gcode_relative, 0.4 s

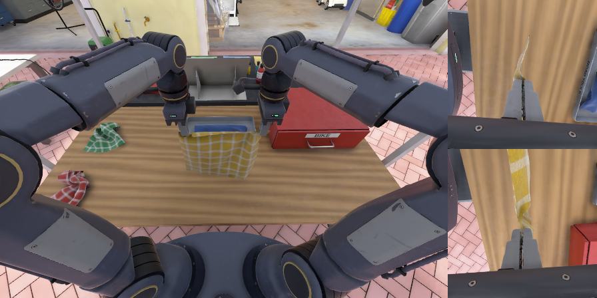R 410 -126 327, 0 0 -100, 100 1 0, 2. L 409 117 328, 0 0 -100, 100 0 0, 2. Base. Head 0 52. Camera 47 -4 693, 62 0 -78, 0 -100 0

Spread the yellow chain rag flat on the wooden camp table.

T1 G91 G1 X0.0 Y2.1 Z0.4 A0.0 B0.0 C0.0 S0.0
T2 G91 G1 X0.3 Y2.1 Z-0.3 A0.0 B0.0 C0.0 S0.0
M100 (base) 0.0 -24.4 0.0
